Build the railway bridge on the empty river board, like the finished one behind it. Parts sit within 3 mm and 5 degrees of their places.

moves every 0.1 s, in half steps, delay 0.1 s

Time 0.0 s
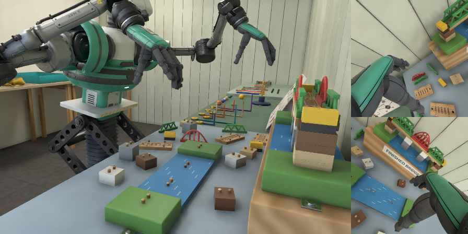C513 R489514411499600500592501460096t515488623i521606624m504606625r487607622l472604602e396506395 L570501485499600500409499541096t515512623i521394624m504394625r487393622l472396602e537492570

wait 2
Li501500500r500511501l500502501
Li502500500m501500500r500542494l502524507
Li502500500m502500500r502563467l506554496
Lr503549448l507560468
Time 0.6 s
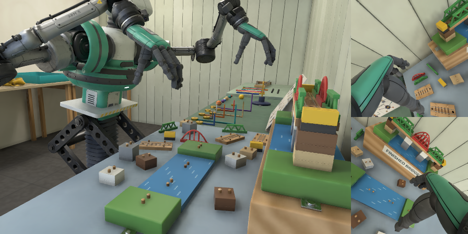C513 R489514411499600500592501460096t515488623i521606624m504606625r487607622l472604602e396506395 L570501485499600500409499541096t515512623i522395624m505394625r487425619l473412608e537492570

Ll505537455
Lr501503481l501510466
Ll500500486
Lr500500495l500499494
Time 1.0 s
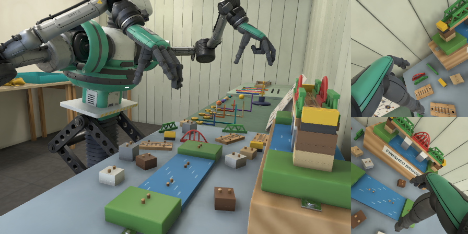C513 R489514411499600500592501460096t515488623i521606624m504606625r487607622l472604602e396506395 L570501485499600500409499541096t515512623i523394624m506394625r490460571l479462564e537492570

hold
Ri501500500r500489501l500498501
Ri502500500m501500500r500458494l502476507
Ri502500500m502500500r502437467l506446496
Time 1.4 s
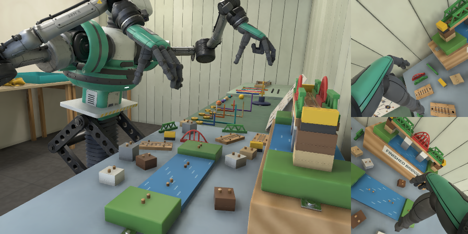C513 R489514411499600500592501460096t515488623i522605624m504606625r487598622l472602604e396506395 L570501485499600500409499541096t515512623i523394624m506394625r490460566l479461560e537491570

Rm502500500r503451448l507440468
Rl505463455
Rl501490466
Rl500500486
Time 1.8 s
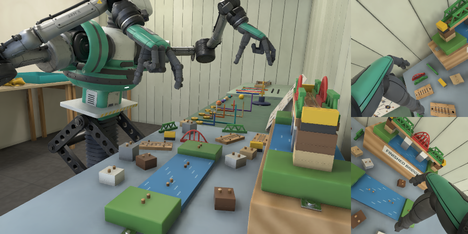C513 R489514411499600500592501460096t515488623i523606624m506606625r490540572l479537570e396506395 L570501485499600500409499541096t515512623i523394624m506394625r490460566l479461560e537492570

Rr500501495l500501494 Li501502501
L498504497500506500500t500494501i500509501m500506500
L497512492500516500500t500489501i500514501m500512500
Rr500500499 L499520487500526500500t500488501i500512500m500512500
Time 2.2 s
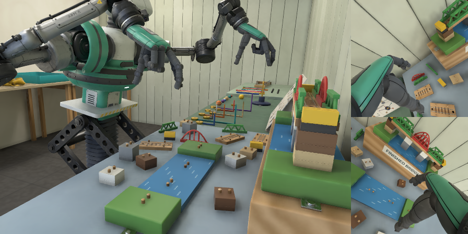C513 R489514411499600500592501460096t515488623i523606624m506606625r490541567l479539560e396506395 L570502485499600500410499544094t515508624i523401626m506398625r490460566l479461560e537492570

L497524481500534500500t500487500i500509500m500512500
L496528479500538500500t500495500i500504500m500505500
L496528479500538500500t500495500i500503500m500505500
L494530480500540500500t500496500m500502500
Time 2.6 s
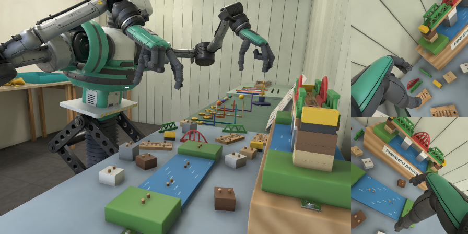C513 R489514411499600500592501460096t515488623i523606624m506606625r490540566l479539560e396506395 L569508481499600501424499565070t515496624i523412626m506410625r490460566l479461560e537495571

L493530478500540500500t500491500i500503500m500503500r500499498l500499498
L496530479500538500500t500498500i500501500m500501500r500499500l501500500
L496528479500538500500t500502500i500499500
L496528479498540501500r500500501l500500501
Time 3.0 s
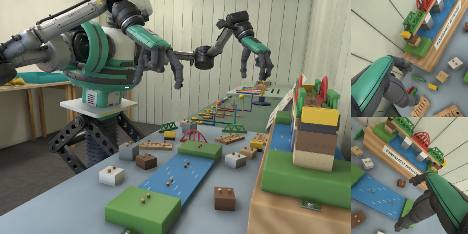C513 R489514411499600500592501460096t515488623i523606624m506606625r490540566l479539560e396506395 L568514476499600501445499584062t515490624i523414626m506413625r490459566l479461559e537500570

L494528480498540501500
L494530480500538500500
L496528479499538498500
L495530477500538500500
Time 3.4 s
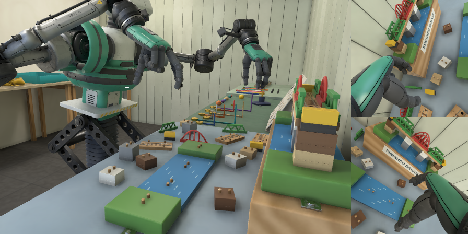C513 R489514411499600500592501460096t515488623i523606624m506606625r490540566l479539560e396506395 L567520472500600501472499596065t515493624i523413626m506413625r490460566l479461560e536503568

L494528480500540500500
L494528480500540500500
L496528479500538500500e498502471
L496528479500538500500
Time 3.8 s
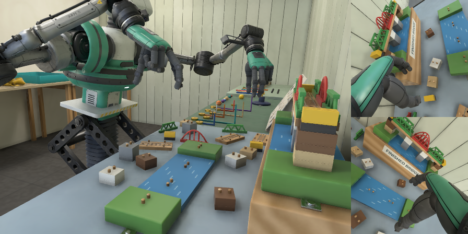C513 R489514411499600500592501460096t515488623i523606624m506606625r490540566l479539560e396506395 L566526467500600500501500600065t515493624i523413626m506413625r490460566l479461560e536506562

L494528480500540500500
L494530480500540500500
L496530479500538500500
L494528480500538500500
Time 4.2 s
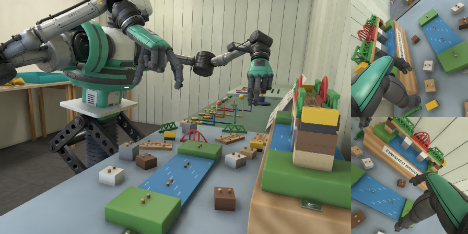C513 R489514411499600500592501460096t515488623i523606624m506606625r490540566l479539560e396506395 L566532463499600500529500596065t515493624i523413626m506413625r490460566l479461560e535506554

L494526480500538500500
L496522482501534497500
L496518486501526497500
L499510494500514500500
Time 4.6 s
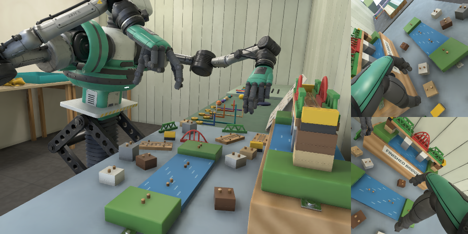C513 R489515411499600500592501460096t515488623i523606624m506606625r490540566l479539560e396506395 L565538458500600500553500585065t515493624i523413626m506413625r490460566l479461560e533505543

L499504498500506500500
L500500500
hold
Ri500498501
R499506491500498500500t500506501i500491501m500494500 L500512500
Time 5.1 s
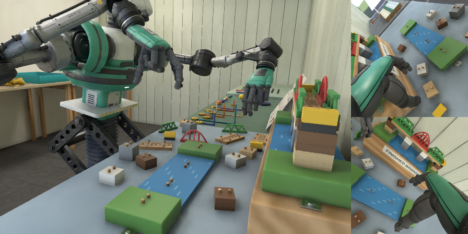C513 R489514411499600500592501460096t515488623i523606624m506606625r490540566l479539560e396506395 L565539458500600500557500582065t515493624i523413626m506413625r490460566l479461560e532505540

R500518474500496500500t500511501i500486501m500488500 L501532497498500501500
R502532454500494500500t500512501i501488500m500488500 L502550496
R501544438500492500500t500513500i501490500m500488500 L502556496498500501500
R500550429499492498500t500512500i500496500m500488500 L500560500
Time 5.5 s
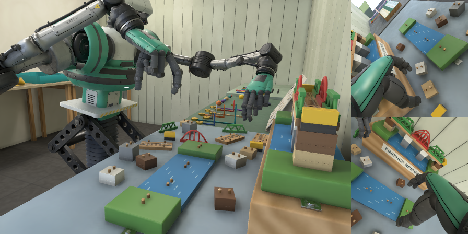C513 R489518406499600501593501462081t515498624i523592626m506595625r490540566l479539560e396512397 L565545457500600499557501582065t515493624i523413626m506413625r490460566l479461560e531507539

R499548430499492498500t500506500i500496500m500495500 L498560501
R500540443497492499500t500501500i500501500 L498560501
R501530460t500505500i500498500m500499500r500500499l500500499 L500562500t500499500
R501518476500498500500t500502500i500498500m500497500r500499500l501500500 L500562500t500496500i500504500m500505500
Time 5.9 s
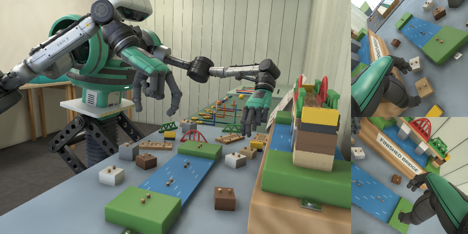C513 R490528392500600500595500468064t515508624i524587626m506587625r490540566l479539560e394523401 L565558457499600499557502582065t515493624i523413626m506413625r490460566l479461560e530513539

Rt500503500i500498500m500498500r500499500 L498560501
Rt500508500i500496500m500495500r500500498l500501498 L501552502t500499500i500499500m501500500
Rt500499500i500499500m500499500r500501500l500501500 L501542502t500494500i500502500m500502500r500500499l500500499
Rl500500501 L500526500t500498500m500503500r499500500l501500500
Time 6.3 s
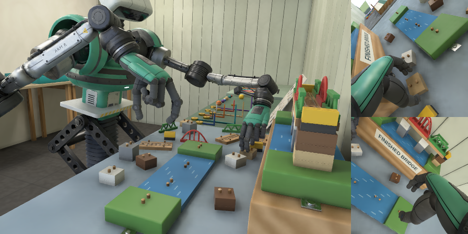C513 R490531389500600501595500469056t515513624i524584626m506584625r490540565l479539559e394524402 L565571457499600499557502582059t515490624i523416626m506417625r490460566l479461560e527517537

Rr500500501 L500514500t500496500i500504500m500505500
Lt500496500i500505500m500505500
Lm500505500
Lt500496500i500505500m500505500
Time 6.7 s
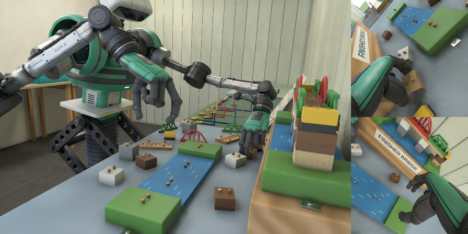C513 R490530389500600500595500469059t515510624i524584626m506583625r490540566l479539560e394524402 L565575457499600499556502583051t515486624i523419626m506421625r490460566l479461560e526518536

Lt500501500i500505500m500500499
Li500502500m500499500
Lt500495499m500503499r501500499l500500499
Lt500488498i500503499m500506499r500500497l500500497
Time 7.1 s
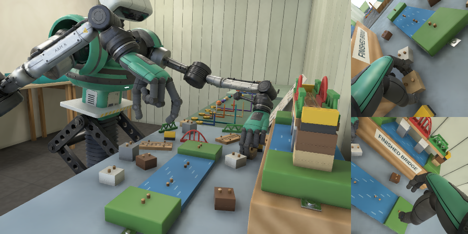C513 R490530389500600500595500469059t515510624i524584626m506583625r490540566l479539560e394524402 L565575457499600499556502583049t515486625i524423626m506422625r490460566l479461560e526518536

Lt501485498i500505499m500507499r500500497
L498486501i500506499r500500497l501500497e507492507
L497468499i499507499m500508498r500500497e511488514
L498442497500496500500l501499498
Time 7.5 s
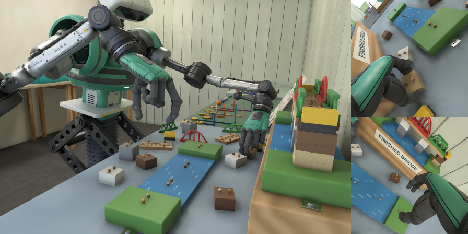C513 R490530389500600500595500469059t515510624i524584626m506583625r490540566l479539560e394524402 L565574457499600499557502582046t515484624i524423625m506423625r490460563l479461557e527518536

L494422494500490500500r500500497l500500498
L492404491500486500500
L488396489500482500500r500499497l500500498
L483402485500474500500
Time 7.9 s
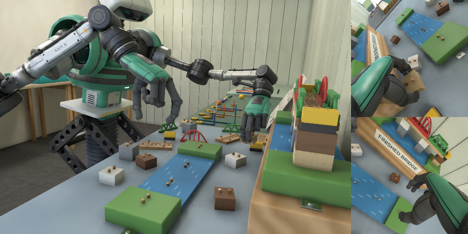C513 R490530389500600500595500469059t515510624i524584626m506583625r490540566l479539560e394524402 L564559456499600499552501586045t516484624i523423625m506424625r490460560l479460554e530514541

L477420479498468501500e513480525
L475450475498464501500r500499498l500499498
L475480475500462500500
L475502475500460500500
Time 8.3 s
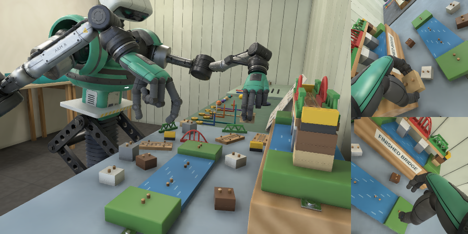C513 R490530389500600500595500469059t515510624i524584626m506583625r490540566l479539560e394524402 L560542452500600499532501595045t516484624i523423625m506424625r490459557l479460552e533510546

L475512475500460500500r499499499l500499499
L473516477498462501500
L473516477498462501500
L475516475499462498500
